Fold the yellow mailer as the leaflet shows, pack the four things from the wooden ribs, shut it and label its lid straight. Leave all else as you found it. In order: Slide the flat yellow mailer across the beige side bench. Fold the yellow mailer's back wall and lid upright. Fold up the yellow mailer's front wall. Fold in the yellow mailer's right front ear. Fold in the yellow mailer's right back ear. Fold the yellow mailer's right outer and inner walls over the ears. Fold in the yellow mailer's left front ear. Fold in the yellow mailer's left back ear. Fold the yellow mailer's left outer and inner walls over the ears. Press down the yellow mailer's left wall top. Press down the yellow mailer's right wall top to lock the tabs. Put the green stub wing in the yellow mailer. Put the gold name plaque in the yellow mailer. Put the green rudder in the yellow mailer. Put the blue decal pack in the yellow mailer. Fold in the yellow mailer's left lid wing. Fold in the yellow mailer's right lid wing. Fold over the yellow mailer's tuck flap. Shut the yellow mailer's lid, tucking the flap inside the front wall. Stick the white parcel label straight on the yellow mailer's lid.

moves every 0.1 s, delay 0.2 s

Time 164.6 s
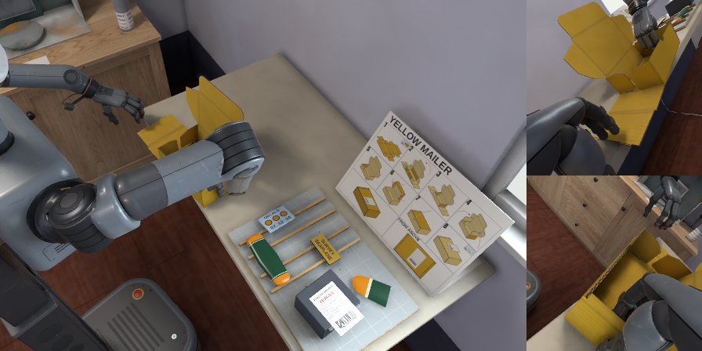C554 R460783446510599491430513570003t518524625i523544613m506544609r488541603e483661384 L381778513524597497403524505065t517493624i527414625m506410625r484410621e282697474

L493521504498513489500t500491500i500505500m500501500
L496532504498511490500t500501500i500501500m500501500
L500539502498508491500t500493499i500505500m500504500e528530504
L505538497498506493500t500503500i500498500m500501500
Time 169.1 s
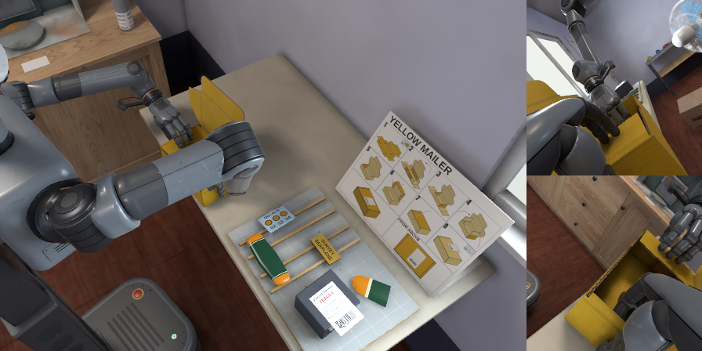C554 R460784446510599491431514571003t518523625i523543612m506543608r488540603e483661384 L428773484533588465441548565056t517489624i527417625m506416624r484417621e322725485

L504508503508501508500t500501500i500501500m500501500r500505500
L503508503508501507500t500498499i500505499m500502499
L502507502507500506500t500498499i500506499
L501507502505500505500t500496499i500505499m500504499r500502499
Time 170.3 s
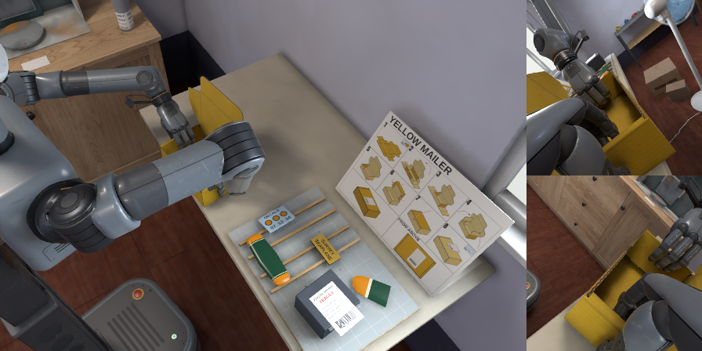C554 R460784446510599491431514571003t518523625i523543612m506543608r488540603e483661384 L428778486512598486438518576030t517474623i526428625m506427625r485429621e327720490

Lt500497499i500506499m500503499r500501500
Lt500495499
Lt501494499m500502500r500501500
Lt501493499i500505499m500502500r500501500
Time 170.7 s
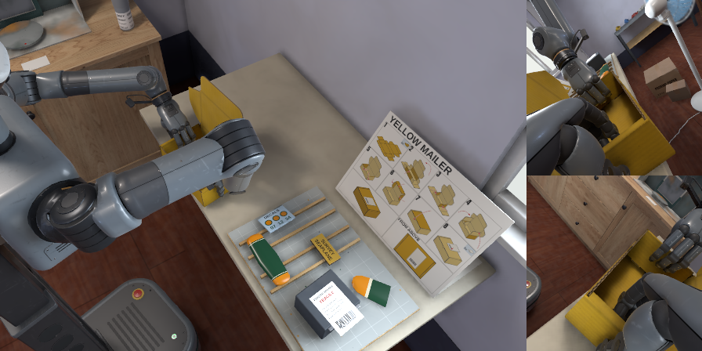C554 R460784446511599490430514570003t518524625i523544612m506543608r488540604e483661385 L428778487511598486438518576026t517473623i526431624m506430624r485430621e327720490

L501501500t501492499i500506499m500503500r500501500
L500502500t501491498i499507499r500501500
L500502500t501489497i499508498m500503499r500502500
Lt502488497i499508498m500504499
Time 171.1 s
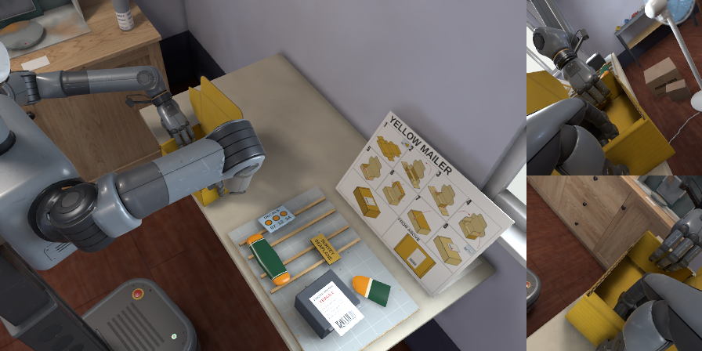C554 R460783446510599491430514570003t518524625i523544613m506543609r488540604e483661385 L428778487511598486438518576024t517472623i525432624m506431624r485431621e327720490

Lt502488497i499508498
Lt502487497i499508498r500502500
L501501499t502486496i499508498m500503499
Lt502485496i499508498m500503499r500502499
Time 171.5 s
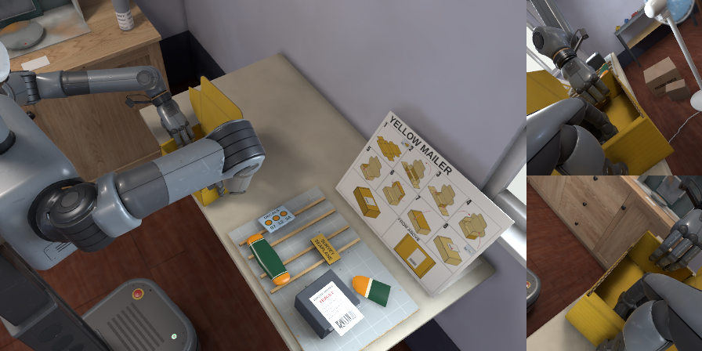C554 R460783446510599491430514570003t518524625i523544613m506543609r488540604e483661385 L428779487511598487438518576018t517469622i525435624m506434624r486433621e327720490

Lt502485495i499508498m500503499r500502499
Lt503484495i499509498m500503500
L501501499499500499500t503483494i499510497m500504499
L500501500497500498500t503482494
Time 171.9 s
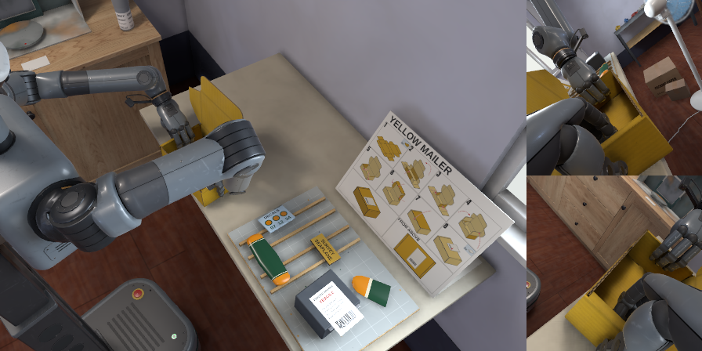C554 R460783446510599491430514570003t518524625i523544613m506543609r488540604e483661385 L428779487511598487437517576014t517467622i525437624m506436623r486436620e327720490

L499501501496500496500t503480493i499511496m500505498
L499501501494500495500t503480493i499512496r500501500
L499501501493500494500t503479493i499513496r500502500
L499502502493500494500t504479492m500506498
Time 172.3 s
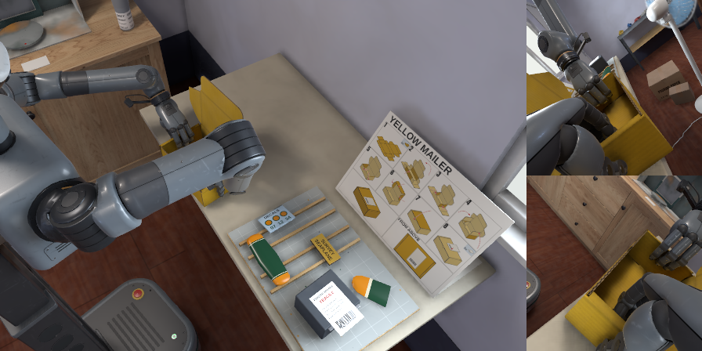C554 R460783446510599491430514570003t518524625i523544613m506543609r488540604e483661385 L427779488515597483438523575013t517466622i525437624m506436624r486436620e326721489

L500502502492500494500t504479492i499514495r500503499
L500501501492500494500i499515494m500507497r500504499
L500501500495500495500t504479491i499516494r500505499
hold
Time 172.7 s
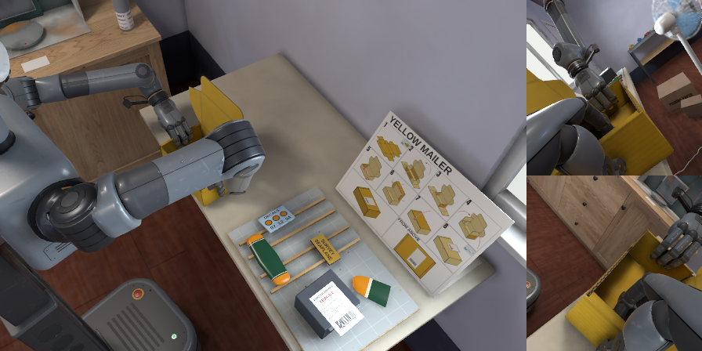C554 R460783446510599491430514570003t518524625i523544613m506543609r488540604e483661385 L427779488523593472441537572011t517464622i525437625m506436624r486435621e326723487

Lt504478491m500507498
L501500499499500500500t504478491i499515495r500505499
Lt505476490i499516494m500507498
Lt502485495i499508498m500503501r500503501
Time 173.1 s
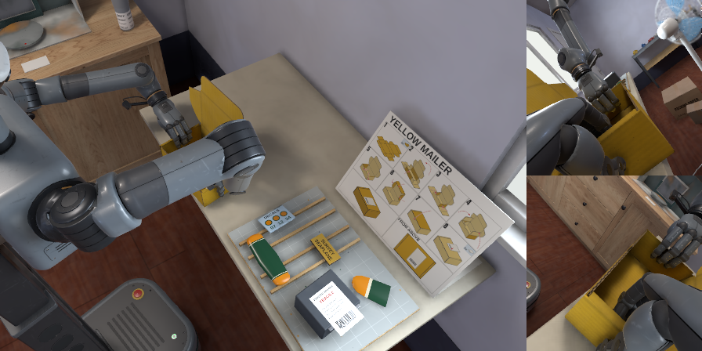C554 R460783446510599491430514570003t518524625i523544613m506543609r488540604e483661385 L427779488526591469442540571007t517463621i525440624m506438623r486437620e326724486

Lt503482495i499513494m500513493r501513494
Lt503483496r501513494
Lm500512493
L501501500t504481494i499512495r501510495
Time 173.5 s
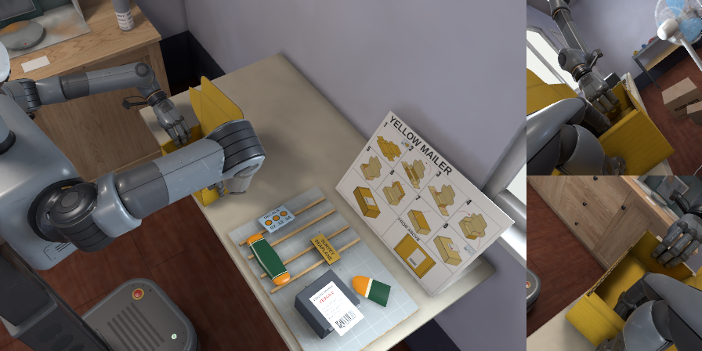C554 R460783446510599491430514570003t518524625i523544613m506543609r488540604e483661385 L427779488526591469442541571005t516463622i525442624m506441623r486440620e326724486

Lm500510494
Lt504480493
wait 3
L502502499504499504500
L502502498510499508500
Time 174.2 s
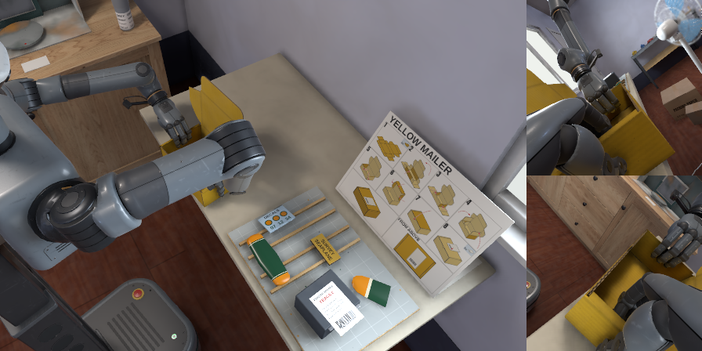C554 R460783446510599491430514570003t518524625i523544613m506543609r488540604e483661385 L427779488525592469442540571005t517463623i525442623m506442623r486441620e326724487

L502503498512499509500
L502504498512499510500
L502505498512499510500
L502505499511499510500
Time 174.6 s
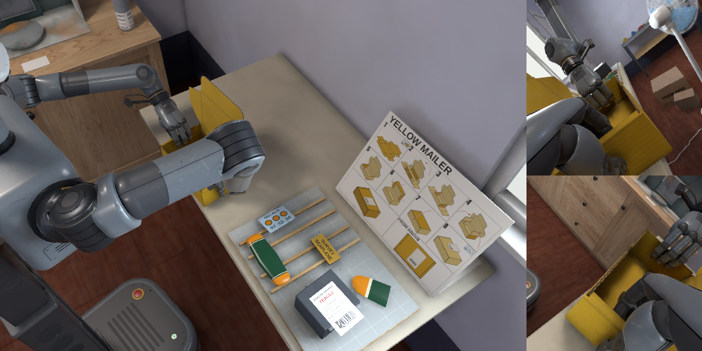C554 R460783446510599491430514570003t518524625i523544613m506543609r488540604e483661385 L427779488516597481439525575004t517464623i524443623m506442622r486442619e326721489

L501505500507499506500
hold
hold
R501508501 L500510501503499503500
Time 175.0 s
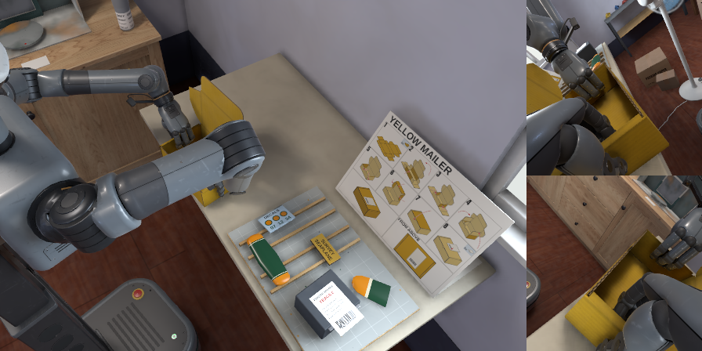C554 R460783446510599491430514570003t518524625i523544613m506543609r488540604e483661385 L428779488504600496437506578004t517464623i524444622m506444621r487444618e328718491

R501513501 L500514500506499506500
R501513500 L501518500506499507500
R501513500 L501522500506500508500
L500524501508500509500i499509496
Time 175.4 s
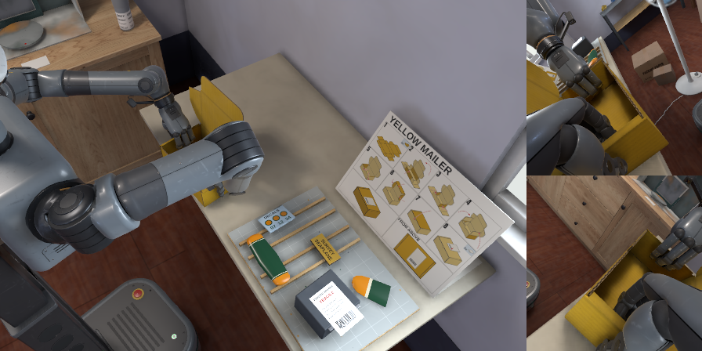C554 R460784446511599491431514571003t518524625i523543612m506543608r488539604e483662385 L428779487501600502437499577003t517465624i524445622m506444621r487444618e330718492

L500522501509499509500i499510496
L499517502503499504500
L498514504495499498500
L497512505490499495500
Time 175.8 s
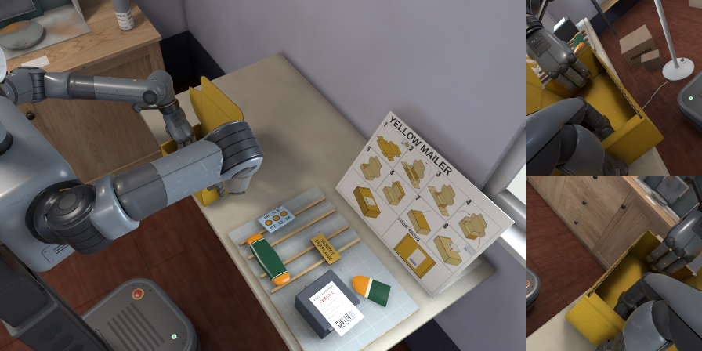C554 R460784446511599491431514571003t518523625i523543612m506543608r488539604e482662385 L428783487491599514438483576003t517467624i524447621m506447619r487448616e334718492

L497511505490499494500
L497512505e493500499
L498512504497500500500e497499500
hold
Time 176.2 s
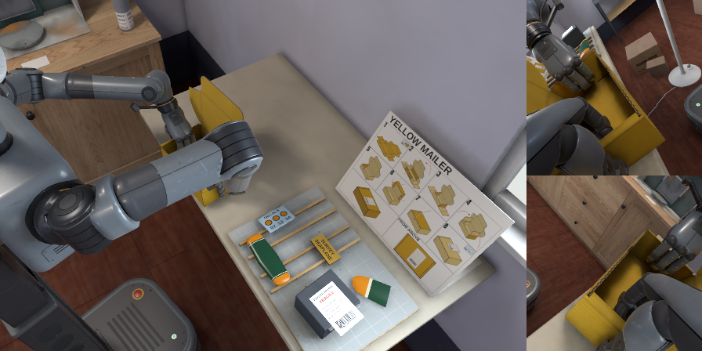C554 R460784446511599491431514571003t518523625i523543612m506543608r488539603e482661385 L428783487498600505437495577003t517468624i524448621m506447619r487447616e331719492

hold
Rt497519497i499494499m500497502r500499500 L498512504499499501500
Rt499529492m500494500
Rm500493499
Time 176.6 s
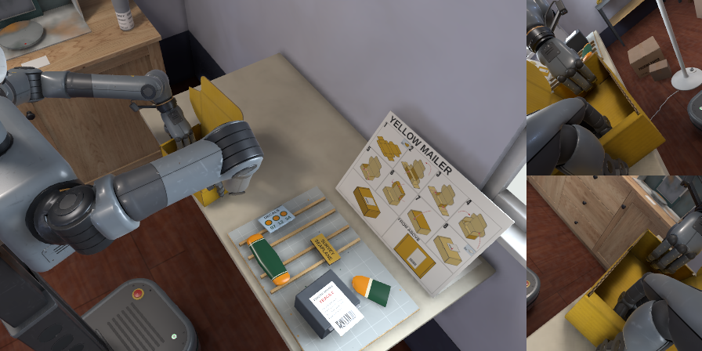C554 R460784446511599491431514571003t518523625i523543612m506543608r488539603e482661385 L428783487499600503437497578003t517467624i524448621m506447619r487447616e331718492

Ri499493498m500493499r500500499
Ri499492497m500492498
Rt501529493i499491495m500492497
Ri499489492m500491493
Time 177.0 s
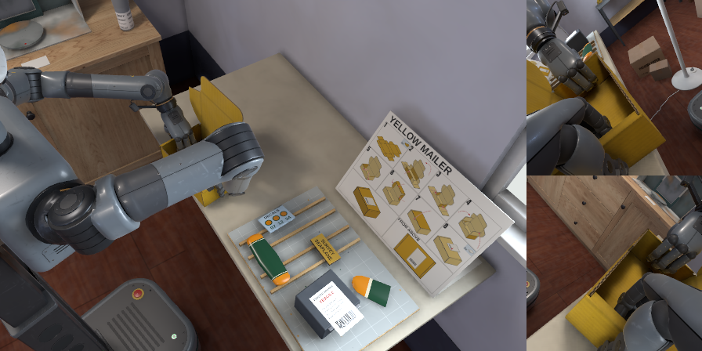C554 R460784446511599491431514571003t517523625i523542614m506542611r488539604e483662385 L428783487499600504437497577003t517467624i524448621m506447619r487447616e331718492

hold
hold
R502504501 L500505503
R503498502499499501500 L502499502
R511497506499496501500 L506498502499496500500
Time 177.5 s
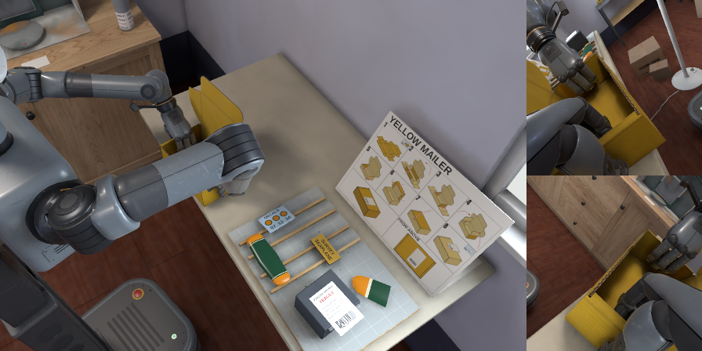C554 R460784446510599491431514571003t516522625i523542614m506542612r488539603e483662385 L428783487499600503437497577004t517467624i524447621m506447619r487447616e331718492

R520498510500492500500 L510498502500491500500
R528499514500488500500e494505513 L514499500500488500500
R532500516500486500500e496515512 L517499499500487499500
R535501517500486499500e498521509 L519500499500486499500
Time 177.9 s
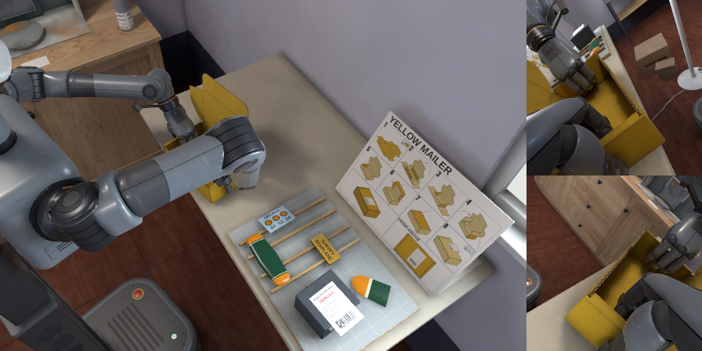C554 R466783449510599492425513565003t516522625i523542614m506542613r488539603e482661387 L431782488497600503431496572004t517467624i524447622m506447620r487447617e331718492

R534501517500487499500e499526507 L520500499500486499500
R529501516500488500500e497527508 L517500500500487500500t503478493i499511495
R523502513500490500500e495526509 L513501499500490500500t503479494
R513507508500494499500e497524505 L507506499500494499500t503480495i499511494
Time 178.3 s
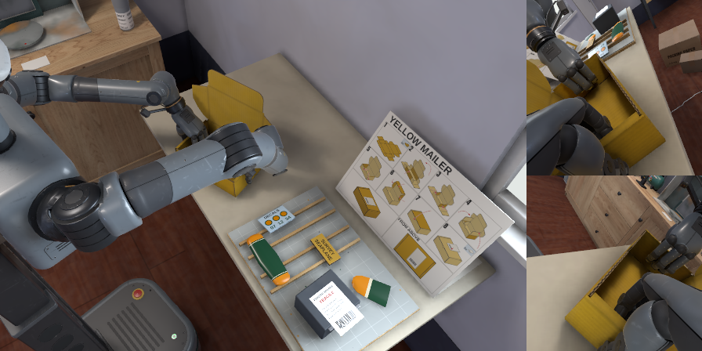C554 R481783457512599494414513549003t516522625i523542614m506542613r488539603e481669391 L439782487497600502418496556004t517467624i524447622m506447620r487447617e335720491

R504512503e499519498 L502511500i499512494
R500511499e500511499 L499512500t502480495
R500511499499500500500e500509500
Re500506499
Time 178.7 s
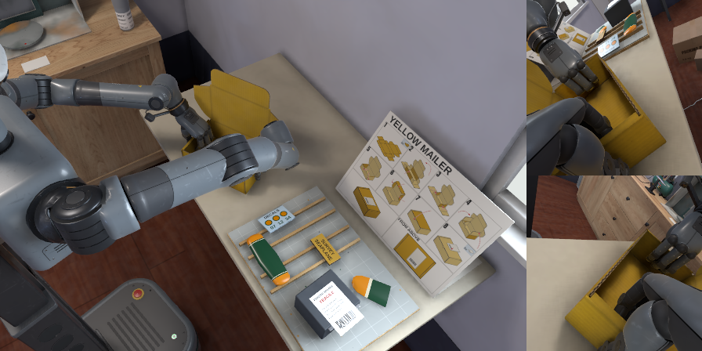C554 R486784460513599496410513543003t516522625i523542614m506542612r488539603e480679392 L442783487498600503413497550004t517468625i524448621m506447619r487447616e337722489

hold
L499510501t502484496i499508496m500503498r500502499
L500507502t501494499i500503499m500501500r500501500
L501504502t500501500i500499500m500499500r500499500
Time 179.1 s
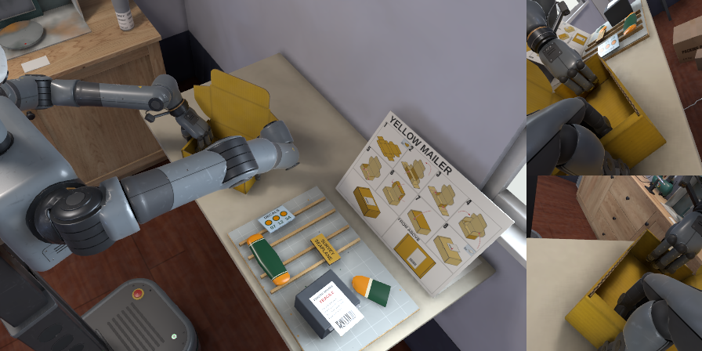C554 R486784460512599496410513543003t516522625i523542614m506542612r488539603e480680392 L442783487498600503413497550004t516469626i524449621m506448619r487448616e337723489

L502503502t500501500i500498500m500498500r500498500
Lt500501499i500498500m500498500r500497500
Lt500501499i500497500m500497500r500497500
Lt500505499i501493502m500493502r499493502
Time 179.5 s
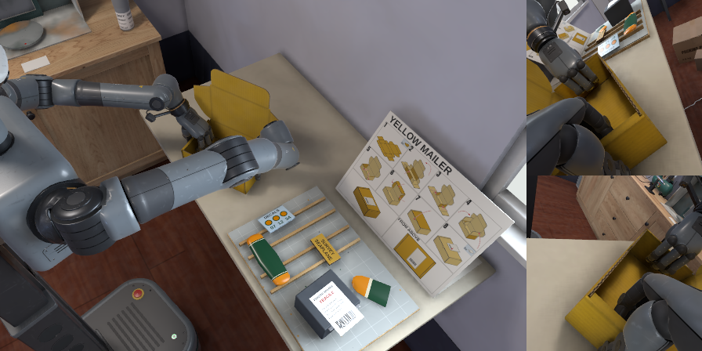C554 R486784460512599495410513543003t516522625i523542614m506542612r488539603e480679392 L443783487498600502413497550008t516472626i524448621m506447619r487447616e337723489

L501502501t500511498i501483503m500484504r499485504
Li502482503m500483504r499484504
Lt500505499i501487502m500487503r499488503
L500499501i500495501m500495502
